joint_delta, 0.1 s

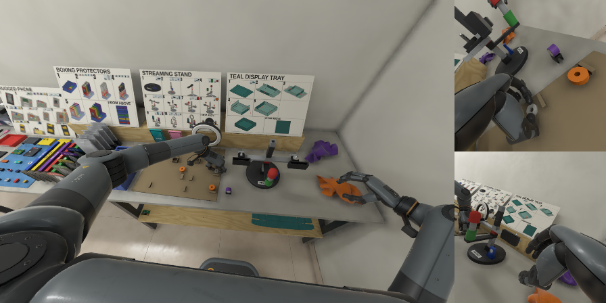R joints -11 14 41 113 84 -83 -42, 430 -404 183, 32 50 -81, 82 28 49, 36, tips 17 20 124, 26 73 125, 6 73 125, -15 73 121. L joints 52 40 -72 70 107 -49 -71, 569 108 8, 2 0 -100, 3 100 0, 8, tips 17 -28 108, 25 -61 109, 6 -44 68, -13 -40 60. Torso joints 757. Head 6 50. Camera 126 8 707, 64 7 -77, 10 -99 0

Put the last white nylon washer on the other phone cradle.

R500500500500500500500501t500500500i500500500m500500500r500500500 L501505500509499499506492t501497499i500505498m500500498r500499499
